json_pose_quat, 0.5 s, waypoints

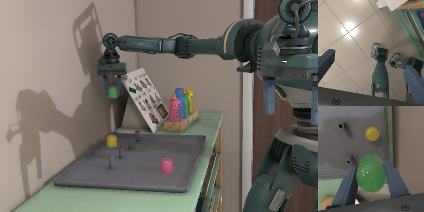R 352 -666 222, 0 0 -100, 81 -59 0, 40. L 367 274 292, 0 0 -100, 0 -100 0, 110. Base. Camera 1004 840 468, -49 -85 -19, -86 50 -3
{"right": {"position": [0.352, -0.666, 0.222], "rotation": [0.001, -0.890, -0.455, -0.003], "gripper": 0.040}, "left": {"position": [0.367, 0.274, 0.292], "rotation": [0.000, 1.000, 0.001, 0.000], "gripper": 0.110}, "base": [0.000, 0.000, 0.000]}

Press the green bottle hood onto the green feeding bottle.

{"right": {"gripper": 0.036}, "left": {"position": [0.367, 0.273, 0.292]}, "base": [-0.039, -0.024, -0.170]}
